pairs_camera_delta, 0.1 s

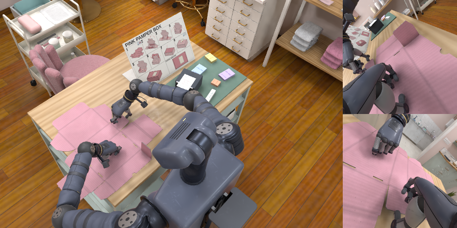R -261 35 1667, -7 61 79, -82 42 -40, 28, tips 16 16 107, 16 75 108, 6 43 74, -10 40 66, -21 39 60. L -291 217 1558, -5 59 81, -68 58 -46, 21, tips 17 -21 105, 17 -70 105, 6 -44 69, -10 -40 61, -21 -40 55. Base. Camera 2233, 3 -59 -81

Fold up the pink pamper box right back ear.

R: position x=-8 y=-3 z=-12 rotation rx=+3.3 ry=+3.8 rz=-2.7 grip=-3 thumb thumb_x=+2 thumb_y=+3 thumb_z=-2 index index_x=+0 index_y=+0 index_z=+0 middle middle_x=+0 middle_y=+0 middle_z=+0 ring ring_x=+0 ring_y=+0 ring_z=+0 little little_x=+1 little_y=-1 little_z=+0 | L: position x=+2 y=+10 z=+14 rotation rx=-0.1 ry=+1.0 rz=-0.3 grip=-1 thumb thumb_x=-1 thumb_y=-1 thumb_z=+1 index index_x=-1 index_y=-2 index_z=+2 middle middle_x=+0 middle_y=+0 middle_z=-3 ring ring_x=+0 ring_y=+0 ring_z=-2 little little_x=+0 little_y=+0 little_z=-2 | base forward=+0 left=+0 turn_left=+0.0
